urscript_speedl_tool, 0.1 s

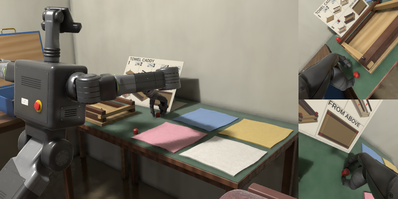R 32 569 1626, 0 100 0, 82 0 57, 37, tips 15 21 124, 24 72 125, 6 73 125, -10 40 67, -21 39 59. L -526 521 1804, 0 100 0, -87 0 -50, 37, tips 15 -21 124, 24 -73 125, 7 -73 125, -10 -40 66, -22 -39 60. Base. Camera 1349, -1 29 96, 100 3 0

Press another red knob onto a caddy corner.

speedl(in_tool([0.000, 0.000, 0.000, 0.00, 0.00, 0.00]), a=5) # right
rq_move(157) # right
set_thumb([0.000, 0.000, 0.000]) # right
set_index([0.000, 0.000, 0.000]) # right
set_middle([0.000, 0.000, 0.000]) # right
set_ring([0.000, 0.000, 0.000]) # right
set_little([0.000, 0.000, 0.000]) # right
speedl(in_tool([0.002, 0.005, 0.034, 0.00, 0.00, 0.00]), a=5) # left
rq_move(155) # left
set_thumb([0.000, 0.000, 0.000]) # left
set_index([0.000, 0.000, 0.000]) # left
set_middle([0.000, 0.000, 0.000]) # left
set_ring([0.000, 0.000, 0.000]) # left
set_little([0.000, 0.000, 0.000]) # left
set_base([0.000, 0.000, 0.00])
